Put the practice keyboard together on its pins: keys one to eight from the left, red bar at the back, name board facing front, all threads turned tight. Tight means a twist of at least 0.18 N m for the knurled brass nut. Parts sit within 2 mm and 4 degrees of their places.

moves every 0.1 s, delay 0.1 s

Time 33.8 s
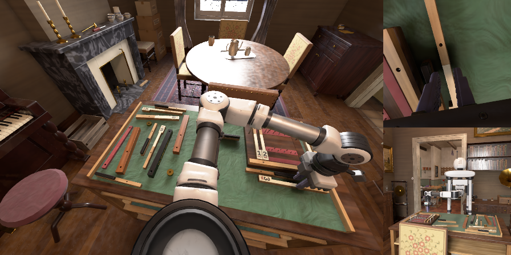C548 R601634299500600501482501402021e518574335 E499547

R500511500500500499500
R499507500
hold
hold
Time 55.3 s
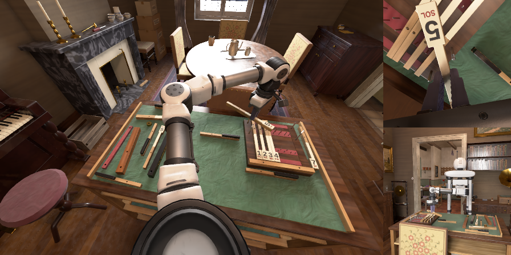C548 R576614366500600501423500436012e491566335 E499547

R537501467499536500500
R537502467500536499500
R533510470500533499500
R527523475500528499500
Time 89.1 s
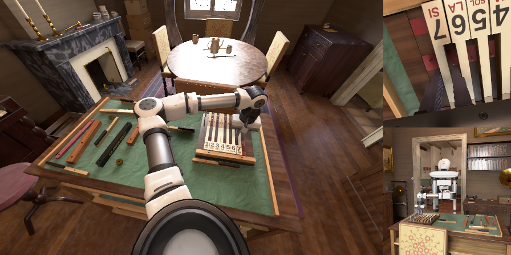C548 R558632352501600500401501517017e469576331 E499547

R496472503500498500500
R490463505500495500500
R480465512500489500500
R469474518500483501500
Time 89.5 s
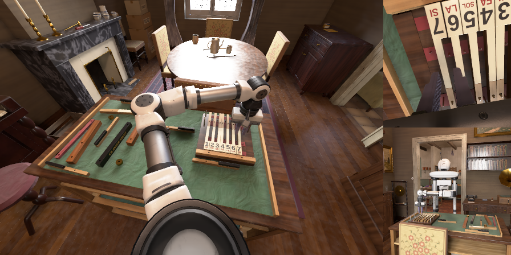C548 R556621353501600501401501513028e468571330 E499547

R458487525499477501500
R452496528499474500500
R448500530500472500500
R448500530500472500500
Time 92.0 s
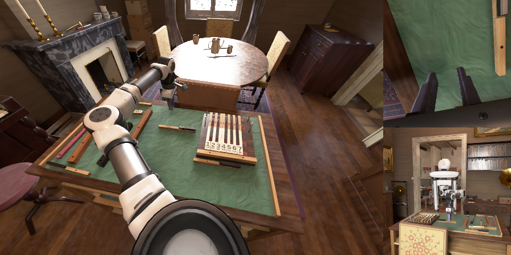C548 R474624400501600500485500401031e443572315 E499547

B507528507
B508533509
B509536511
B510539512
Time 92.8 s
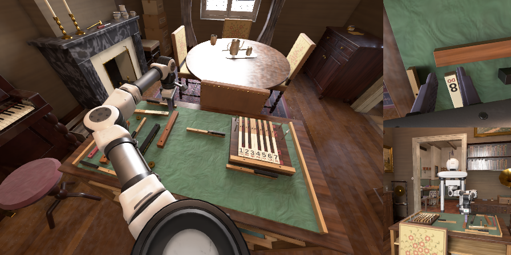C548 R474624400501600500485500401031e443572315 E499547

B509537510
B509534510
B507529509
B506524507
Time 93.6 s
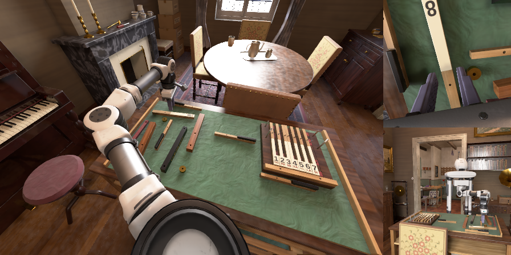C548 R474624400501600500485500401031e443572315 E499547

hold
hold
hold
hold
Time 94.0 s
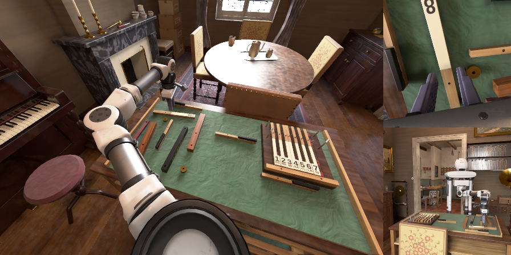C548 R474624400501600500485500401031e443572315 E499547

hold
R501506502
R502512503500501500500
R502518503
R501520502
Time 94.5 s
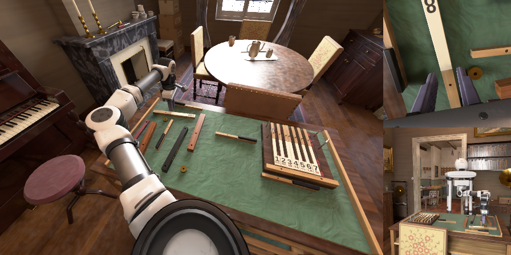C548 R474627401501600500484500401031e443573316 E499547

R500519500
R500515500
R500510500
R500506500
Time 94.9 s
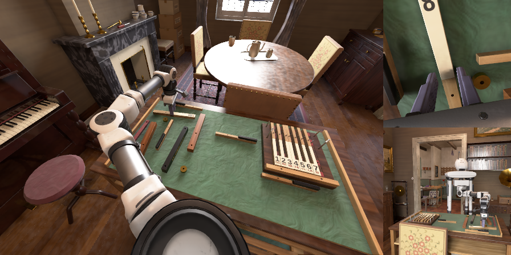C548 R474634401501600500484500401031e444577316 E499547

hold
hold
hold
R500500500500501500469
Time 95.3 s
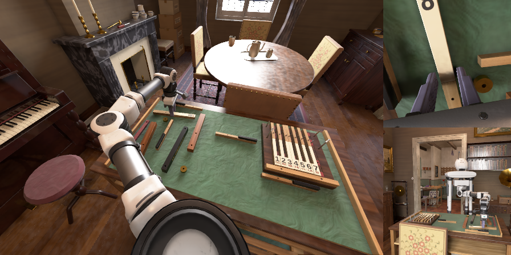C548 R474636401501600500484500401031e444578316 E499547

hold
R500500500500500500500
hold
hold
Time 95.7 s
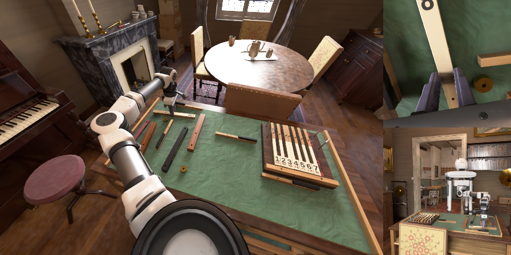C548 R474636401501600500484500401022e444578316 E499547

hold
R501496500
R501488500
R505472498500501500500
R512453495500504500500
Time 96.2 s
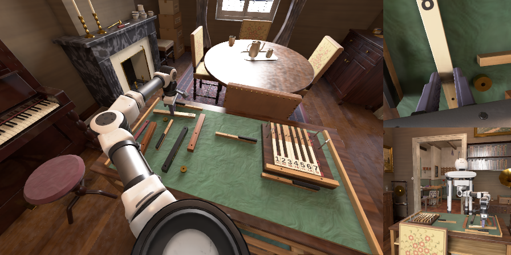C548 R474634401501600500484500401022e444576316 E499547

R525446490500508500500
R539452485500511500500
R550468481500514500500
R555486478499516500500
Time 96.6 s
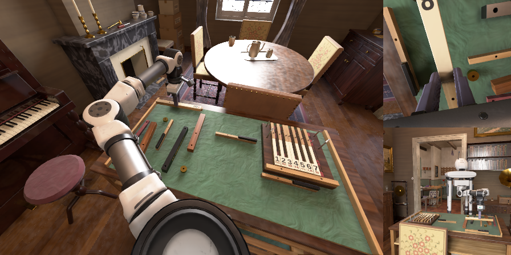C548 R485614397501600500473501404022e445566316 E499547

R558497477499517500500
R559500476500518499500
R559500476500518499500
R559500477500517500500
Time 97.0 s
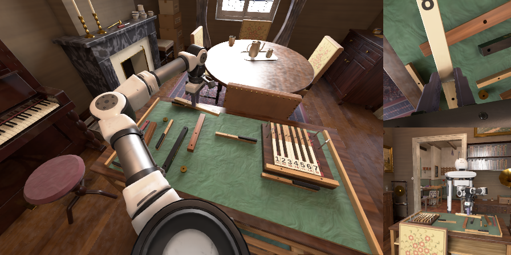C548 R509610387501600500450500413022e450564320 E499547

R559500477500517500500
R559500477500517500500
R559500476500518499500
R559500476500518499500
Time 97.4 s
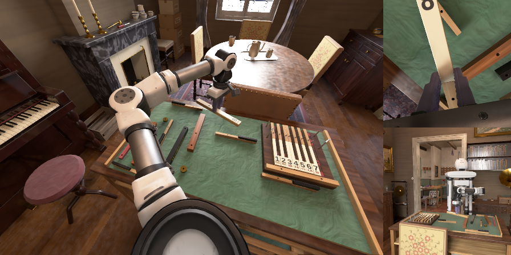C548 R534610377500600500430500429022e461563326 E499547

R559500476500517500500
R558499477500517500500
R558499477500518500500
R558500477500517499500
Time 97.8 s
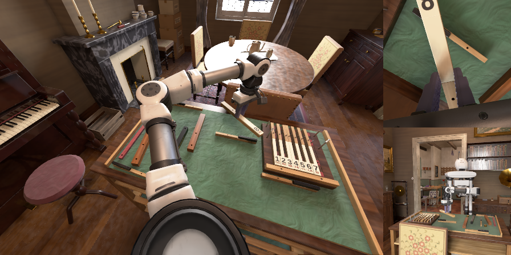C548 R559610367500600500414500450022e477563332 E499547

R559500476500517499500
R559500477500517500500
R559500477500518500500
R558500476500518500500
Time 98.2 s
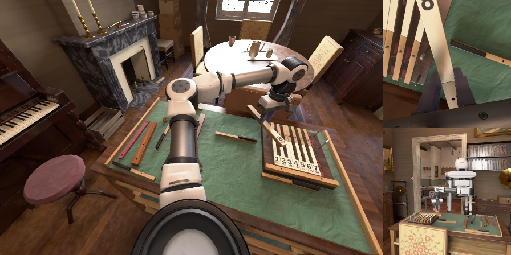C548 R585610357501600500404500474022e498563335 E499547

R558500476500517500500
R559500477501517499500
R559501477501517499500
R558502477500517499500
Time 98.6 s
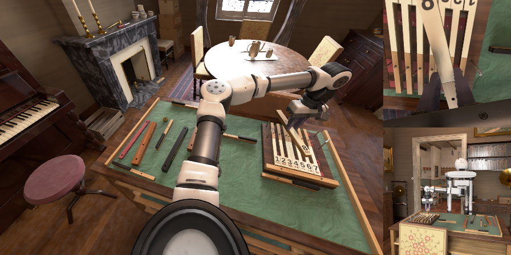C548 R610610347500600499400500500022e521563333 E499547

R552510479500516500500
R544523483501513500500
R531528488501509499500
R517522493500505499500
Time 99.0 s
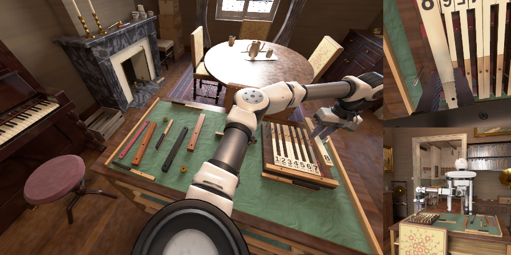C548 R632615338500600499403500523022e543566325 E499547

R507513498
R502505500500501500500
hold
hold
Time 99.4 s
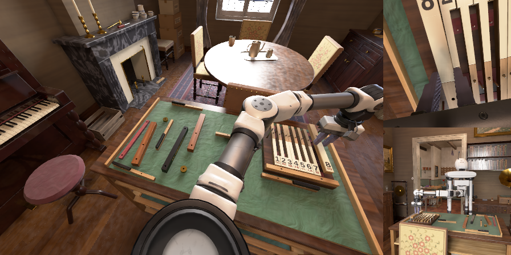C548 R637622336501600499404501527022e548569323 E499547

hold
R500501497
R500502495
R500504496
R500506499
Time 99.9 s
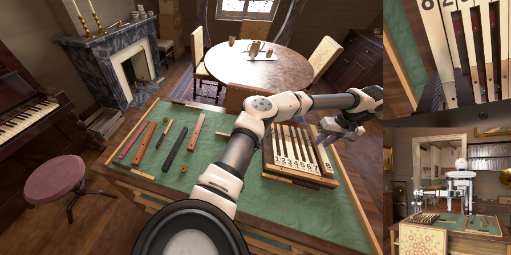C548 R637622335501600500404501528022e548569323 E499547

R500508500
R500510500
R500512500
R499512500
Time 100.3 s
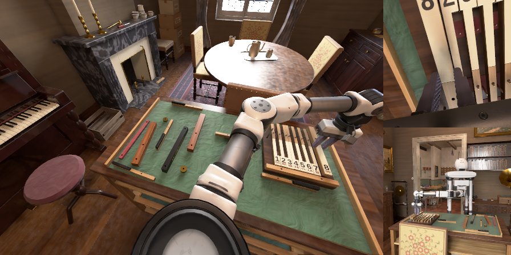C548 R637625335501600500404501528022e547571323 E499547

R499508500
R500503500
R500501500
hold
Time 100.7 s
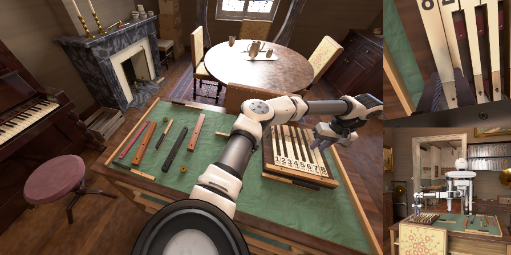C548 R637629335501600500404501527022e547573324 E499547

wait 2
R500500500500501500510
R500500500500501500505
R500500500500500500500
hold
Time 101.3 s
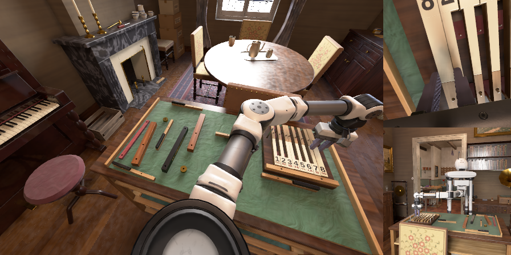C548 R637629335501600500404501528025e547573324 E499547

hold
hold
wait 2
R500495500
R500489500500500500490
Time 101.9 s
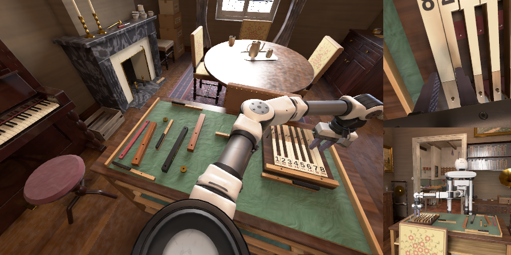C548 R637629335501600500404501528027e547573324 E499547

R500482500
R500480499500499500500
R498486497500497500500
R496495494500493500500
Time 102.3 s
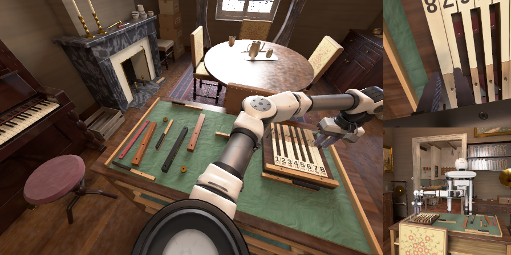C548 R637622335501600500404501527016e547570323 E499547

R491499488500485500500
R487500481500476500500
R482500474500469500500e481502510
R480500471500465500500e482499509
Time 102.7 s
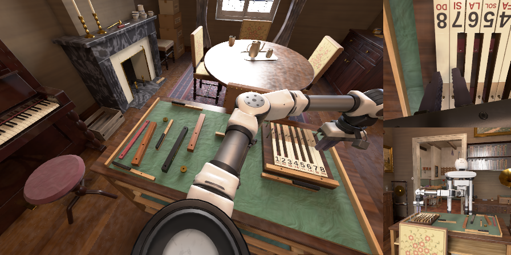C548 R633621328501600500400501501017e543568326 E499547

R479500470499463500500e483497508
R479500469499462500500
R478500468499462500500
R478500469500463500500
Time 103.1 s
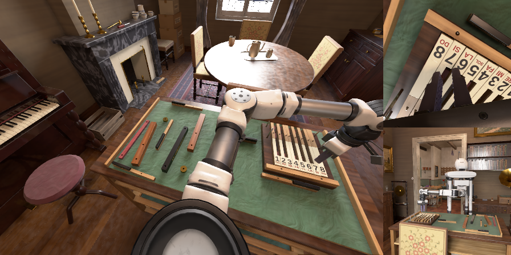C548 R624621315501600500414501449017e535567329 E499547

R479500470500463500500
R480501471499464500500
R483503474499468500500
R486505479499475500500
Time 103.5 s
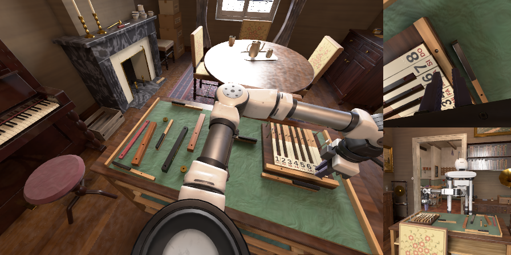C548 R615621302501600500452501412017e529564331 E499547

R491507487500484501500
R495508494500491501500
R499506498
hold
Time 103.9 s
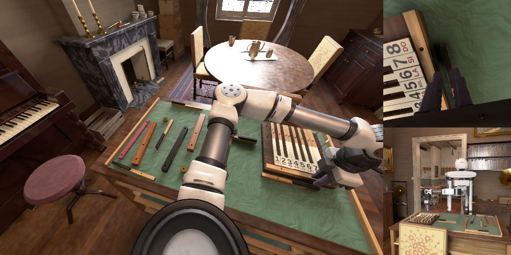C548 R611624297500600500472501404017e528564331 E499547

hold
hold
R499505500
R499511500
R499516500499500500500
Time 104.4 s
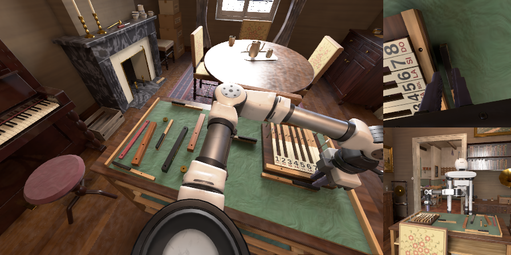C548 R611626298500600500472500404017e528564331 E499547

R499517499
R499516500
R500514500
R500510500
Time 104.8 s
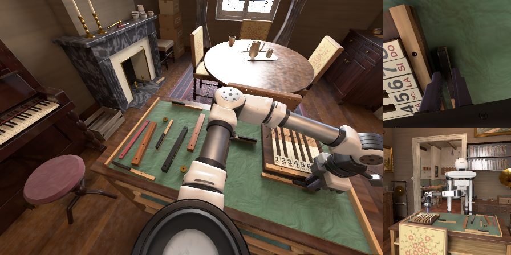C548 R611633298500600500472500404017e528568332 E499547

R500505500
R500502500
hold
hold
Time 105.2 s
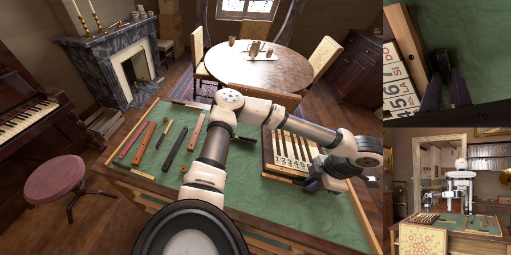C548 R611635297500600499472500404017e528569332 E499547

hold
R500500500500500500484
hold
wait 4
R500495500
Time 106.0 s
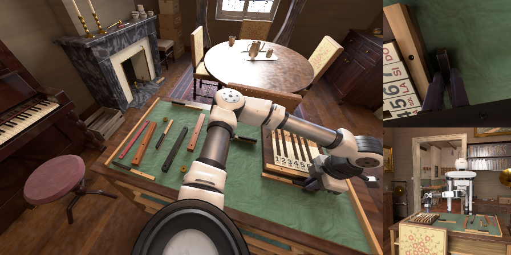C548 R611635297500600499472500404011e528569332 E499547

R500488500
R499472502500502500500
R499453505500505500500
R497446511500511500500
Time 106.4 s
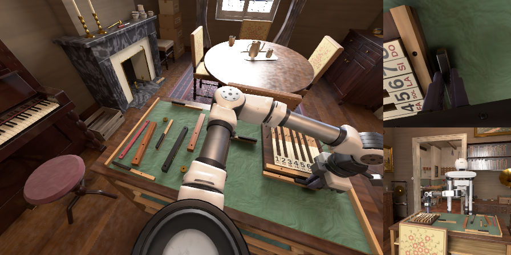C548 R611629298500600499471500404011e527566332 E499547

R494452517500520500500
R491468524500528500500
R490485529500533500500e485505505
R489497531500536500500
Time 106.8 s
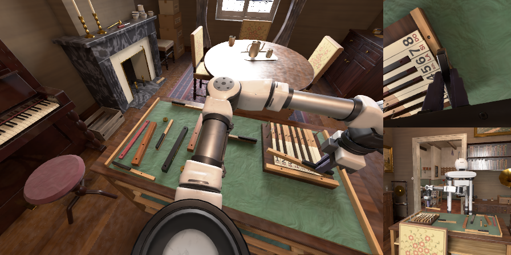C548 R608610305501600500446500416011e522559332 E499547

R488501532501537501500
R488501532501537500500
R489500532500537500500
R489501532500537500500
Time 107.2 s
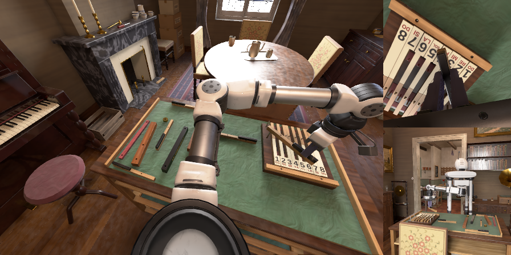C548 R603609318501600500410500456011e515563334 E499547

R488502532501537500500
R489510528501534500500
R491523524500528500500
R494528517500520500500
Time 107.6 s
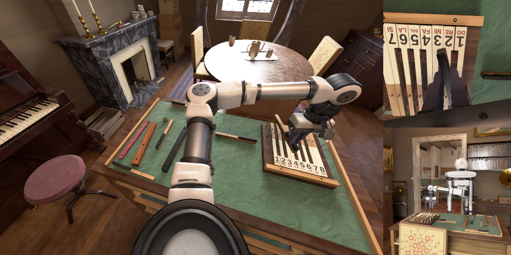C548 R599611331501600500400501507011e509567336 E499547

R496523510501512500500
R499513503501506500500
hold
R500501500
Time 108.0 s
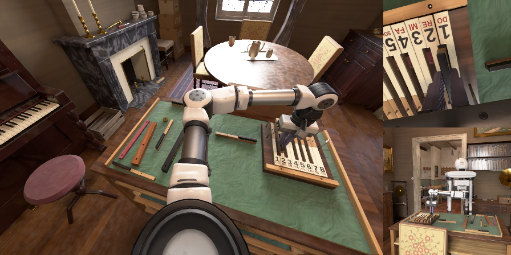C548 R597620336501600500404501528011e507572336 E499547

hold
hold
R500500499502500499500
R500502499504500499500
R500504499504500499500
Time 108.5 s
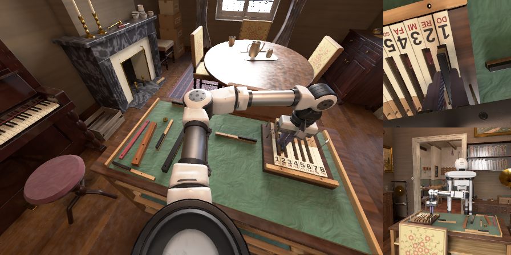C548 R597621336501600501404501528011e506572336 E499547

R500505499
R500507500501500499500
R499509501
R499508500499500500500
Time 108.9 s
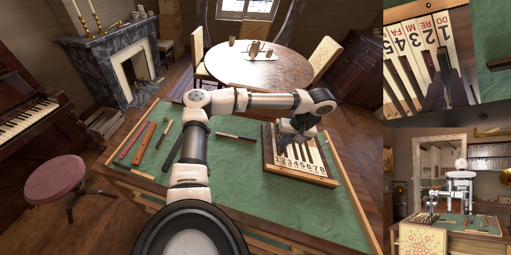C548 R597623336503600505404501528011e505572336 E499547

R500506500498500501500
R501507500497500501500
R501509500496500501500
R500508500
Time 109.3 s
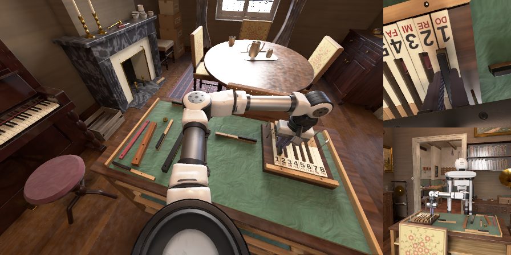C548 R597626336502600503404501528011e506574336 E499547

R500506500
R500503500
hold
hold
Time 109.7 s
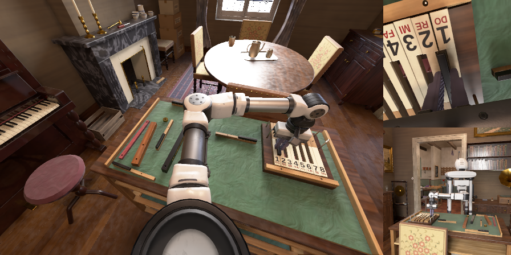C548 R597629336501600500404501528011e506576336 E499547

R500501500500500500510
R500501500500500500504
hold
hold
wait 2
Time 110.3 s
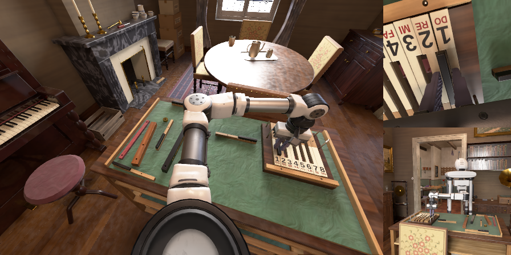C548 R597629336501600500404501528015e506576336 E499547

hold
hold
R500494500e500501500
R500488500
R499489501500499500500
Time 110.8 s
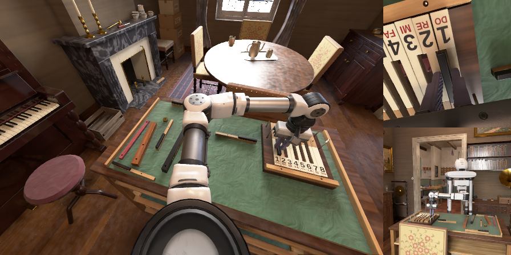C548 R597627336501600500404501528015e506576336 E499547

R496492501500497500505
R486496502500491500500
R476499503500484500500
R463500505500475500500
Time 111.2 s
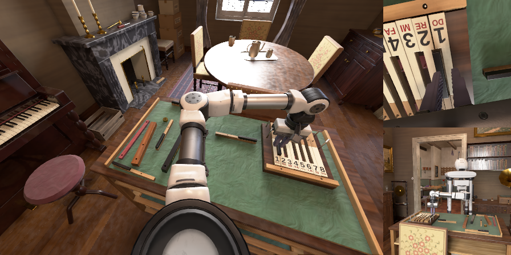C548 R593624337501600501402501519020e503575337 E499547

R453500507500468501500
R447499507499464501500
R446500507499463500500
R446500508500462500500
